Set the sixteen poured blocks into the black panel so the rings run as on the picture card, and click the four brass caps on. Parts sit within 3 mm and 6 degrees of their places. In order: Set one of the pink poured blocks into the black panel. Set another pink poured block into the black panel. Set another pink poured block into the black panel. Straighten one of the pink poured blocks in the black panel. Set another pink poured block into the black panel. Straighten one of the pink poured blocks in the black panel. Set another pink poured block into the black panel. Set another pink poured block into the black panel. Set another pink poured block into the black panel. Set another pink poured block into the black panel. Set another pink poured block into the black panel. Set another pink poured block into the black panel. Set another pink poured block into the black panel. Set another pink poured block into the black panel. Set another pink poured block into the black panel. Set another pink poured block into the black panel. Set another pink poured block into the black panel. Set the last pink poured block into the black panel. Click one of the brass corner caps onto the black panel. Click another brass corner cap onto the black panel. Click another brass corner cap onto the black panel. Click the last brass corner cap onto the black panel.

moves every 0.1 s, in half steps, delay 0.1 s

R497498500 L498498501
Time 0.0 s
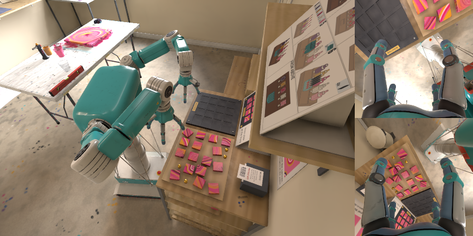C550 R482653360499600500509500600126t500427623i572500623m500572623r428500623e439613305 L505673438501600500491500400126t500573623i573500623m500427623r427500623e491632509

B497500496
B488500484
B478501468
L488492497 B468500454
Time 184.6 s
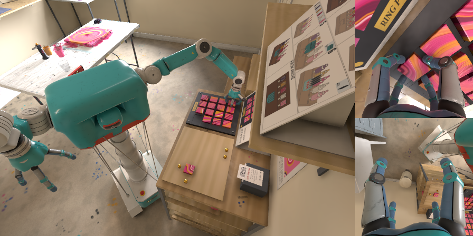C550 R394631308499600501584500555126t500427623i572500623m500572623r428500623e332611294 L587727465500600500464500407052t500533623i532500623m500468623r469500623e530631480

L498490501r497500500
L500486500
L500480500i501500500m500499500r499500500
L495472496500502500500
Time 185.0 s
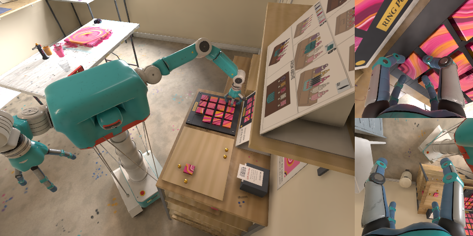C550 R394631308499600501584500555126t500427623i572500623m500572623r428500623e332611294 L587725465500600500464500407052t500533623i532500623m500467623r466500623e529630480

L488468487500506500500
L473476463500514500500t500501500
L457484435500524500500
L440492412500534500500
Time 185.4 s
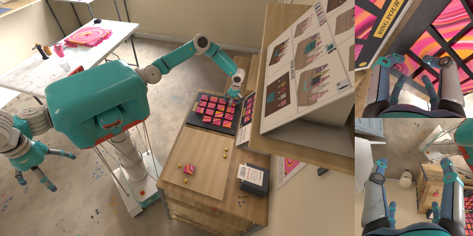C550 R394631308499600501584500555126t500427623i572500623m500572623r428500623e332611294 L581720457500600500454500411054t500534623i533500623m500467623r466500623e527625482

L430496398500540500500
L426498393500542500500
L424500390500544503500
L423500385500544503500
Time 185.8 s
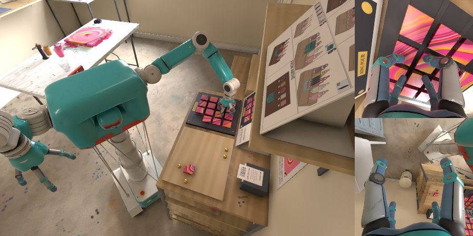C550 R394631308499600501584500555126t500427623i572500623m500572623r428500623e332611294 L565719433500600500428500431054t500534623i533500623m500467623r466500623e528625481

L423500388500542500500e524522465
L424498390500542500500e528526454
L423498388498544501500e530530446
L423500392500542503500
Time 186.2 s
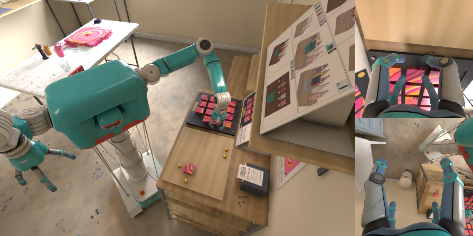C550 R394631307499600501584500555126t500427623i572500623m500572623r428500623e332611294 L548720409500600500409500458054t500534623i533500623m500467623r466500623e534631471

L424498390500542500500
L424498387500544500500
L424498390500544500500
L423498388498542501500
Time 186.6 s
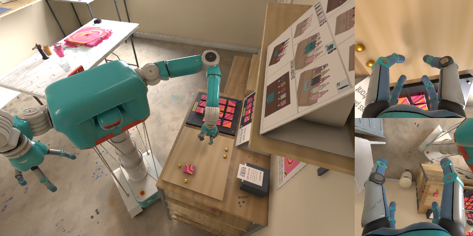C550 R394631308499600501584500555126t500427623i572500623m500572623r428500623e332611294 L533720387500600501401500487054t500534623i533500623m500467623r466500623e539638457

L424498390498542501500
L424500390500544500500
L426502396500542500500
L434504407500536500500e477520398
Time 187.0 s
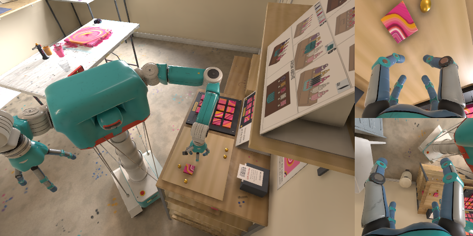C550 R394631307499600501584500555126t500427623i572500623m500572623r428500623e332611294 L516720362500600500402500520054t500534623i533500623m500467623r466500623e539647433

L448504426500528500500e476512421
L467504455498518501500
L483506480498508501500
L494504495
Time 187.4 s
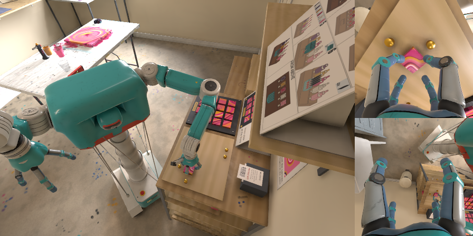C550 R394631307499600501584500555126t500427623i572500623m500572623r428500623e332611294 L506721349500600500407500537054t500534623i533500623m500467623r466500623e534651414

L498502501
L501500502500500500500
hold
hold
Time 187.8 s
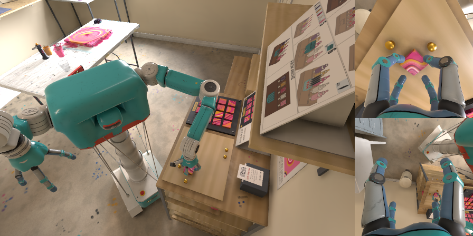C550 R394631307499600501584500555126t500427623i572500623m500572623r428500623e332611294 L506722348500600500407500538054t500534623i533500623m500467623r466500623e534651413

hold
hold
L498502501
L497508502
L498514504
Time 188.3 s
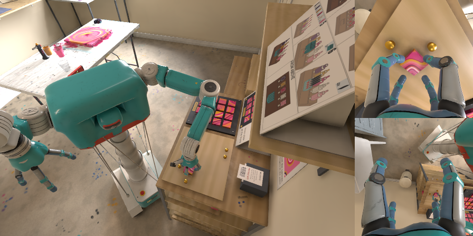C550 R394631307499600501584500555126t500427623i572500623m500572623r428500623e332611294 L506723348500600500407500538054t500534623i533500623m500467623r466500623e534652413

L500516503
L498514501
L498510501
hold
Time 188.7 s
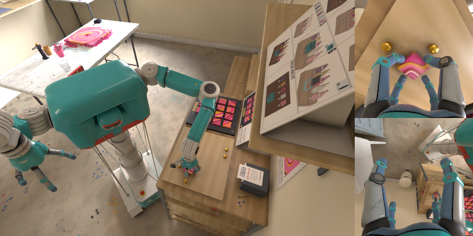C550 R394631307499600501584500555126t500427623i572500623m500572623r428500623e332611294 L506727348500600500407500538054t500534623i533500623m500467623r466500623e534654413

hold
hold
Lt500495500i495500500m500505500r504500500
hold
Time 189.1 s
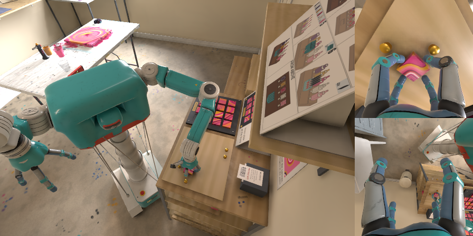C550 R394631307499600501584500555126t500427623i572500623m500572623r428500623e332611294 L506727348500600500407500538054t500534623i533500623m500467623r466500623e534654413

Lt500495500i495500500m500505500r504500500
Lt500501500i499500500m500501500r504500500
Lt500498499i497500499m500503499r502500500
Lt500494498i492500497m500509497r507500498
Lt500490497i486500495m500514495r511500496
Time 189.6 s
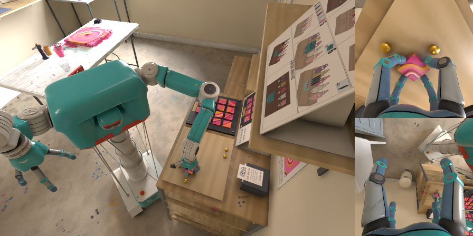C550 R394631307499600501584500555126t500427623i572500623m500572623r428500623e332611294 L506727349500600500407500538048t500531623i530500623m500470623r469500623e534654413

Lt500490497i486500495m500514495r513500496
L498492501
L498482501i487500496
L500472503500498500500
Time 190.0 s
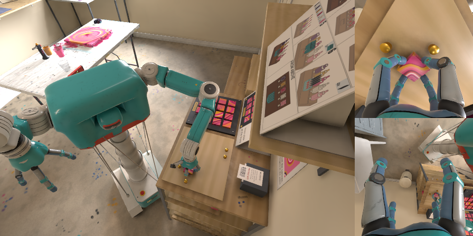C550 R394631307499600501584500555126t500427623i572500623m500572623r428500623e332611294 L506726349500600500407500538045t500529623i529500622m500471623r470500623e534654413

L502462509500492500500
L505464526499474498500
L509474550500450497500
L514484577502426499500
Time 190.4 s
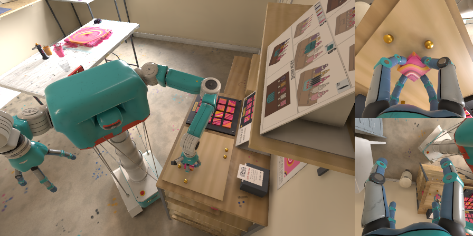C550 R394631307499600501584500555126t500427623i572500623m500572623r428500623e332611294 L507719354501600500402501518045t500529623i529500622m500471623r470500623e536649419

L518492596500406497500
L521496603499394496500
L522496608498390497500
L520496609498390497500e502470600
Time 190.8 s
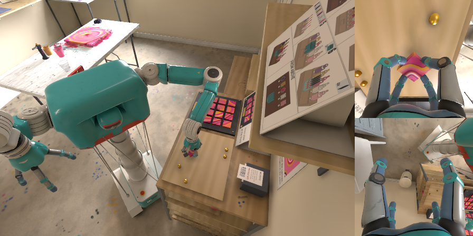C550 R394631307499600501584500555126t500427623i572500623m500572623r428500623e332611294 L511718373502600500412502453045t500529623i529500622m500471623r470500623e540647434

L520498609500390497500
L521498606500390497500
L522498608498388497500
L522496608496390495500
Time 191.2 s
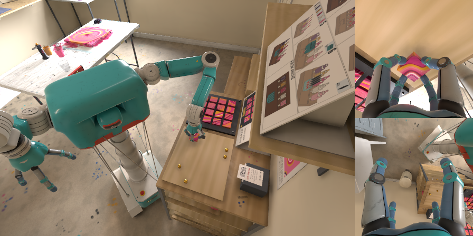C550 R394631307499600501584500555126t500427623i572500623m500572623r428500623e332611294 L516719397503600501476502403045t500529623i529500622m500471623r470500623e539640457

L520496609498390494500
L519498607496392495500
L521502606496392495500
L519506597496402495500
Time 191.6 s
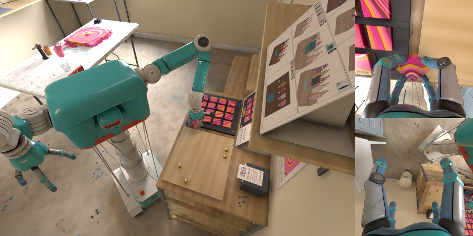C550 R394631308499600501584500555126t500427623i572500623m500572623r428500623e332611294 L522719424505600502565498424045t500529623i529500622m500471623r470500623e527623481

L516510583496416495500
L512512561498438497500
L508514534499466498500
L503512515500484500500
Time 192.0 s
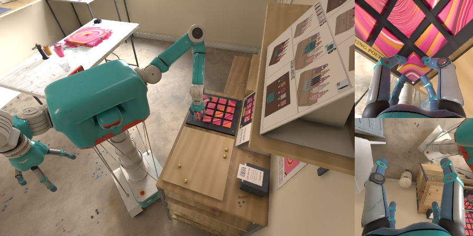C550 R394631308499600501584500555126t500427623i572500623m500572623r428500623e332611294 L525722437506600502592496462045t500529623i529500622m500471623r470500623e521616486

L499508506
L500504503
hold
L500498500
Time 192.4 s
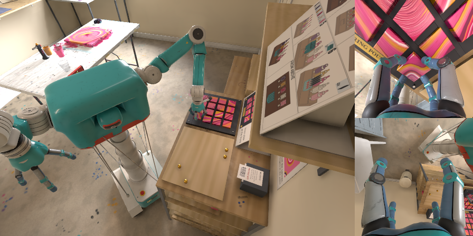C550 R394631308499600501584500555126t500427623i572500623m500572623r428500623e332611294 L525724438505600503593496464045t500529623i529500622m500471623r470500623e522617486

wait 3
L499502498
L499506498
L497508500
L497506500
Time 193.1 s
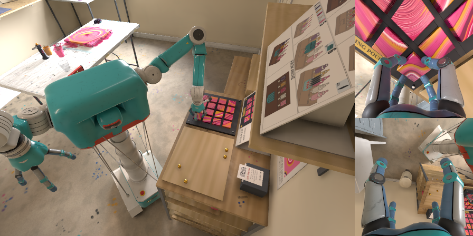C550 R394631308499600501584500555126t500427623i572500623m500572623r428500623e332611294 L525725437505600503593496464045t500529623i529500622m500471623r470500623e523618485

L497504500
L496502501498500501500
L498504501498500507500
L501506502495500511500
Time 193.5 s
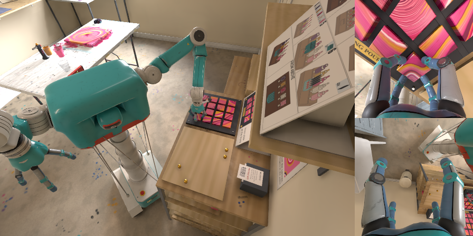C550 R394631308499600501584500555126t500427623i572500623m500572623r428500623e332611294 L524726437504600502593497464045t500529623i529500623m500471622r471500623e523619485

L503502500
hold
hold
Lt500495498i493500498m500507498r506500498
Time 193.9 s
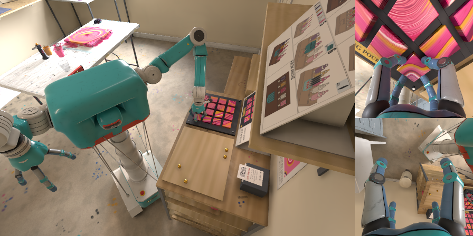C550 R394631308499600501584500555126t500427623i572500623m500572623r428500623e332611294 L525727437500600500593500464045t500529623i529500623m500471622r471500622e523619485

Lt500501500i499500500m500501500r501500500
Lt500502500i501500500m500499500r499500500
Li501500500m500499500r498500500
Li501500500r499500500
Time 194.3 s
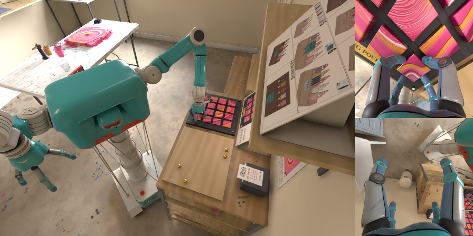C550 R394631308499600501584500555126t500427623i572500623m500572623r428500623e332611294 L525727437500600500593500464049t500531623i531500623m500469623r469500623e523619485

L501494502
L501488502
L498482501
L498478497
